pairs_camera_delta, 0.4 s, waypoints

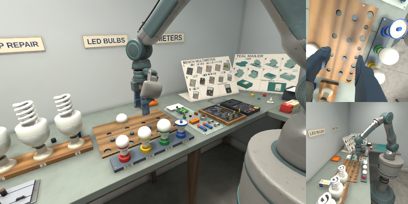R -33 41 629, 7 93 35, 49 28 -83, 67. Base. Camera 385, -6 -93 -37

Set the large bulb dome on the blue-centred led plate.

position x=-109 y=+6 z=+108 rotation rx=-1.0 ry=+0.3 rz=-0.5 | base forward=+0 left=+0 turn_left=+0.0
